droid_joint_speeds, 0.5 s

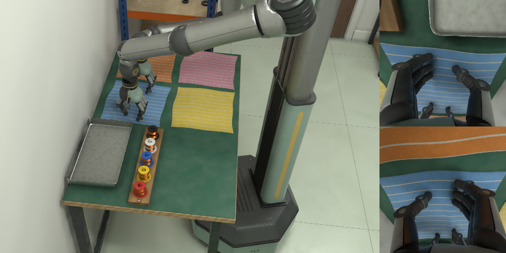R joints 5 1 3 83 -36 -88 -129, 478 -212 19, 0 1 -100, -95 30 1, 40, tips 0 -31 145, 23 30 147, 0 27 147, -23 26 147. L joints 62 -15 -113 29 -60 -1 -58, 532 -51 19, -1 0 -100, 95 -32 -1, 38, tips 0 28 145, 23 -28 147, 0 -28 147, -23 -28 147. Torso joints 902. Base. Camera 574 1286 1294, -15 -69 -71, -99 17 4

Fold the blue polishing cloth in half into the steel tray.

[0.00, 0.00, 0.00, 0.00, 0.00, 0.00, 0.00, 0.82, 0.000, 0.012, 0.001, 0.000, -0.008, 0.001, 0.000, -0.014, 0.000, 0.000, -0.015, 0.000, 0.00, 0.00, 0.00, -0.01, 0.00, 0.00, 0.00, 0.83, 0.000, -0.013, 0.000, 0.000, 0.011, 0.000, 0.000, 0.012, -0.001, 0.000, 0.013, -0.001, 0.000, 0.000, 0.000, 0.000]
